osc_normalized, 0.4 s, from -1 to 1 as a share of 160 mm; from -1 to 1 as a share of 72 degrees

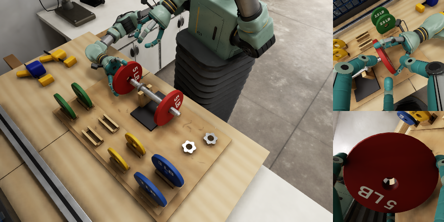R 504 -38 107, -25 97 0, 0 0 -100, 142, tips 0 -82 145, 72 49 143, -73 49 143. L 403 -66 242, 78 -1 -62, 11 -98 16, 46, tips 0 31 147, 27 -16 147, -27 -15 147. Base. Camera 720 585 738, -33 -49 -81, -83 55 1

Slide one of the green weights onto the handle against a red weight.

[-0.007, 0.027, 0.003, 0.020, 0.007, 0.007, -0.97, 0.000, 0.000, 0.000, 0.000, 0.000, 0.000, 0.000, 0.000, 0.000, 0.070, 0.013, -0.009, -0.077, 0.047, 0.068, 0.35, 0.000, 0.000, 0.000, 0.000, 0.000, 0.000, 0.000, 0.000, 0.000, 0.000, 0.000, 0.000]
